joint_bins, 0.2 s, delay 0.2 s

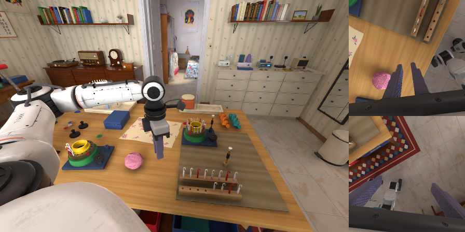R joints 129 46 -101 93 -62 107 -132, 432 -250 384, 0 0 -100, 0 -100 0, 128. L joints 87 83 -82 121 93 -95 16, 355 378 173, 0 0 -100, -38 -93 0, 22. Torso joints 380. Base. Head 46 32. Camera 133 64 572, 59 61 -52, 72 -70 0

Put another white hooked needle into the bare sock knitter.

129 127 128 127 129 129 128 255 130 89 123 113 126 131 120 43 126 128 128 128 128 128
